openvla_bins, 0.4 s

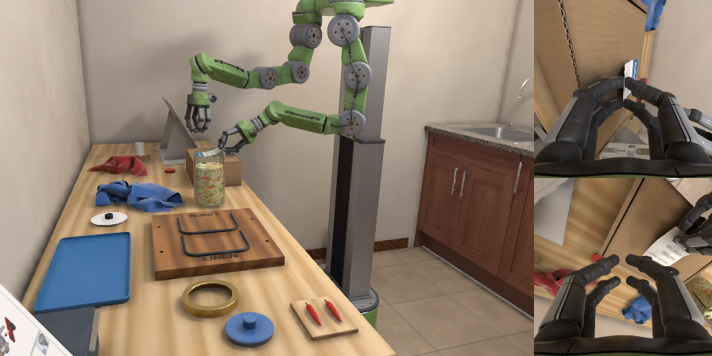R -282 -198 1654, -9 98 20, 77 20 -61, 8, tips 18 -12 147, 18 12 147, -18 12 147, -18 -12 146. L -176 -119 1617, -82 56 -10, -49 -78 -39, 0, tips 18 7 146, 18 -4 146, -18 -5 145, -18 6 145. Base. Camera 460, 2 -96 -28

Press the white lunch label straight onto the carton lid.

138 149 102 136 136 127 15 128 128 128 128 128 128 128 128 128 128 128 128 128 128 128 128 128 128 0 128 127 127 128 128 129 128 128 128 128 128 128 128 128 128
